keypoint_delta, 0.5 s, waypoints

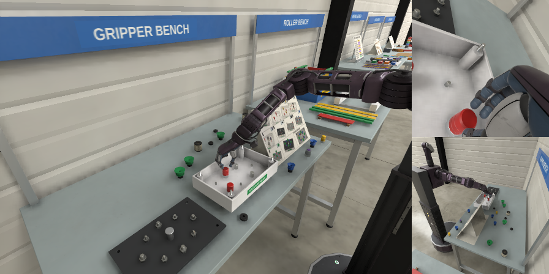R 69 532 741, 0 100 0, -100 0 -10, 22, tips 12 20 104, 19 56 106, 2 53 105, -9 36 47, -19 35 42. Base. Camera 635, -1 47 88, 100 3 0

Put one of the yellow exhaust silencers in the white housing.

R627460553515501467488501531t501492500i500511500m502512500r500498508l500498505 B500500500
